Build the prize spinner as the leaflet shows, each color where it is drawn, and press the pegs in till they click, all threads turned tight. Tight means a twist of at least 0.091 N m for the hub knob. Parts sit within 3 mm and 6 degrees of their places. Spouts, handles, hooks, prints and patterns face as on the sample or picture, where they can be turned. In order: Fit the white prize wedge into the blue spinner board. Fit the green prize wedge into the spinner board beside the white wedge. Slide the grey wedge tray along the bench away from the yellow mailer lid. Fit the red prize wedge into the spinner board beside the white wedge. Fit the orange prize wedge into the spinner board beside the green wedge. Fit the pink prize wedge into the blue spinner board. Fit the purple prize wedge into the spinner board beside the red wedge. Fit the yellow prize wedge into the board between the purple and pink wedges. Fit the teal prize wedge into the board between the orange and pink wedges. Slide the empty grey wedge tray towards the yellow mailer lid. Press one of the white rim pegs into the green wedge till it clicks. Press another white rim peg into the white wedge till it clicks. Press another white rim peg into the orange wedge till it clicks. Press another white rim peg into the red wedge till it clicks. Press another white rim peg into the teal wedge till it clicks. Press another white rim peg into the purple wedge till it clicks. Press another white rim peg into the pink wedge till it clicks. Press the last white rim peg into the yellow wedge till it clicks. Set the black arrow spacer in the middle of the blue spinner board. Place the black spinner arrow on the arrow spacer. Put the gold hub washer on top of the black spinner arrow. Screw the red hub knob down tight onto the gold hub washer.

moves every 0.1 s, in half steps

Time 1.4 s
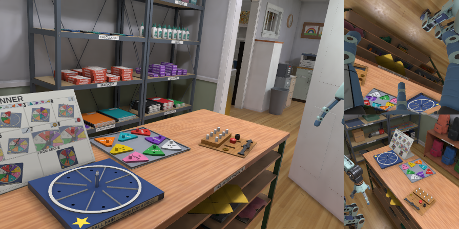C516 R650560477500600500442500419142t500418647i571541647m429541647e625480396

hold
hold
R500502500e501492502
Re501484504
Re503478505
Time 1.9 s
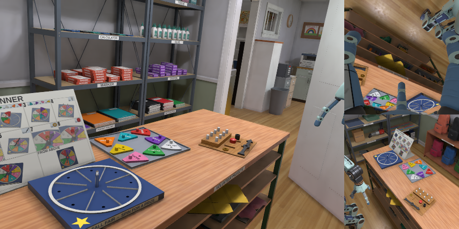C516 R650560477500600500442500419142t500418647i571541647m429541647e625478397

Re502472507
Re503466509
R500502500e503462511
Re505460512
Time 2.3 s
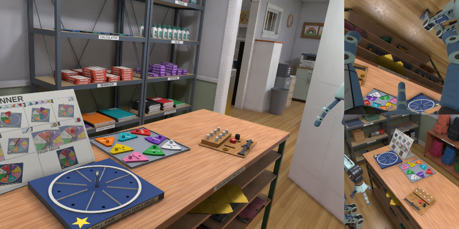C516 R650560477500600500442500419142t500418647i571541647m429541647e625472399

Re504458514
Re506458514
Re506460514
R500500500e506464514
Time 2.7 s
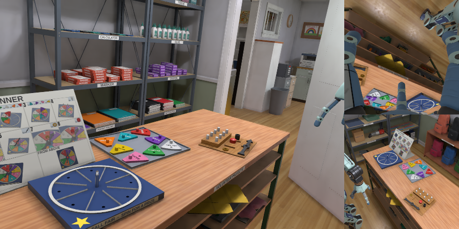C516 R650560477500600500442500419142t500418647i571541647m429541647e627463402

Re505470512
R500498500e503478509
Re503486505
hold
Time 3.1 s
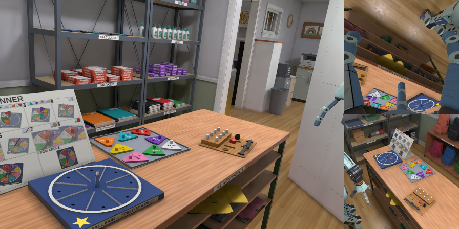C516 R650560478500600500442500419142t500418647i571541647m429541647e628458404

hold
hold
hold
hold
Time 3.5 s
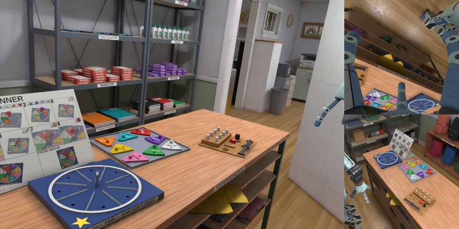C516 R650560477500600500442500419142t500418647i571541647m429541647e628458404

R500494500t500504500i496498500m504498500
R500488500t500512500i490494500m510494500
R500482500500496500500i490494500m510494500
R500480500500494500500t500510499i491495499m509495499
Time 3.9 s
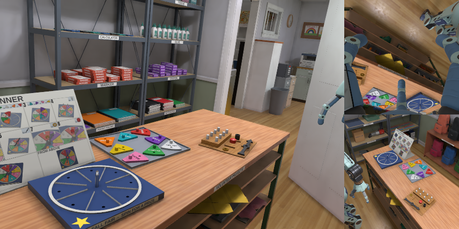C516 R650558477500600500443500418125t500429647i561535647m439535647e628457403

R500482500500496500500t500507500i491495500m509495500
R500486500500496500500t500506500i490495500m510495500
Rt500505500i490494500m510494500
Rt500506500i490494500m510494500
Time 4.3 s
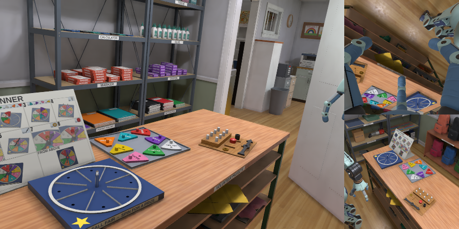C516 R650555477500600500445500417103t500437647i550529647m450529647e627457402

Rt500507500i490494500m510494500
Rt500508500i490494500m510494500
Rt500508500i490494500m510494500
Rt500509500i490494500m510494500 B501499504
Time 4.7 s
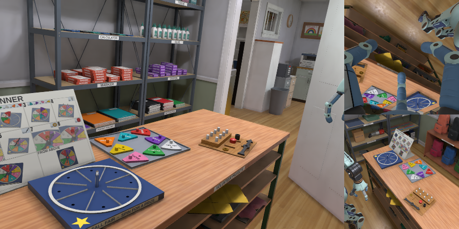C516 R650555477500600500445500416079t500446647i539522647m461522647e627457402

Rt500509500i490494500m510494500 B503496512
R499500502t500509500i489494500m511494500 B506492523
Rt500512500i489494500m511494500 B510487533
Rt500512500i489494500m511494500 B513484543
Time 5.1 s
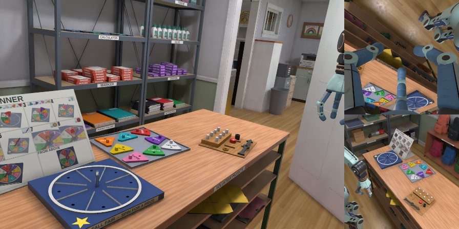C516 R642555484500600500452500412052t500459647i527515647m474515647e625457406

Rt500512500i490494500m510494500 B515481552
Rt500512500i495497500m505497500 B518479561
Rt500512500i496497500m504497500 B520477568
Rt500510500i498499499m502499499 B521475572
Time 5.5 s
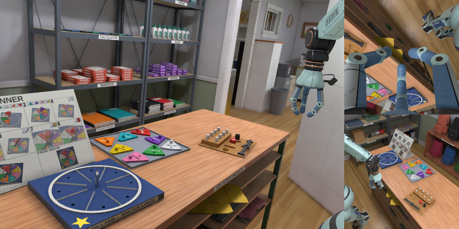C516 R620555497500600500469500405031t500473647i519511647m481511647e619457417

Rt500509496i485491493m515491493 B523473576
Rt500505500i499500500m501500500 B524472579
Rt500510496i487493494m513493494 B524472580
Rt500497502i506504503m494504503 B523473579
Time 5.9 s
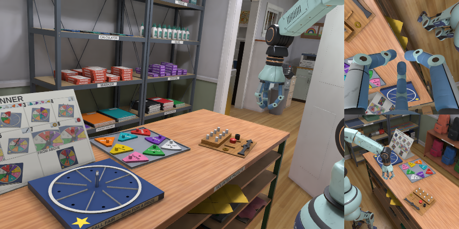C516 R590555508501600500492500400011t500483644i510506644m490506644e608457430

Rt500498501i505503502 B523474577
B522475574
Rt500500501 B520477567
B518479561
